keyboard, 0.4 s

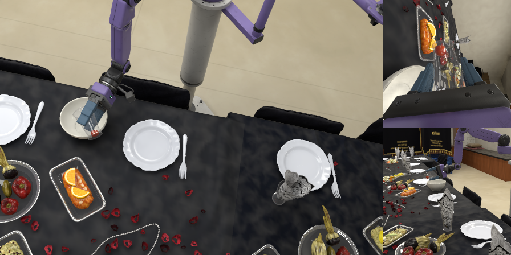R -186 1036 559, -41 27 -87, -16 -96 -22, 59. Camera 1919, 11 87 48, 99 -13 0

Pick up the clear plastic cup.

> a7 s2 k14 e5 l20 x6
